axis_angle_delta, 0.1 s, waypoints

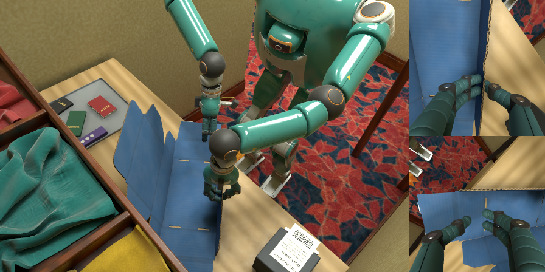R 536 21 843, 20 16 -97, 72 64 25, 19, tips 0 -18 144, 12 18 146, -12 17 146. L 668 181 825, 0 0 -100, -61 79 0, 0, tips 0 15 144, 12 1 144, -12 1 144. Base. Camera 1060 455 1669, -48 -41 -77, -67 74 2

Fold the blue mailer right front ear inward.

right position: 0.1 0.0 -0.1; rotation: 0.12 0.97 -0.20 0.1; gripper: 0.0; thumb: 0.0 1.5 -0.6; index: 0.0 -1.2 -0.4; middle: 0.0 -1.3 -0.4
left position: 0.1 0.0 -0.1; rotation: -0.69 0.72 -0.08 0.3; thumb: 0.0 -2.1 -1.0; index: 0.0 1.6 -0.9; middle: 0.0 1.5 -0.8
base: 0.1 0.0 0.0
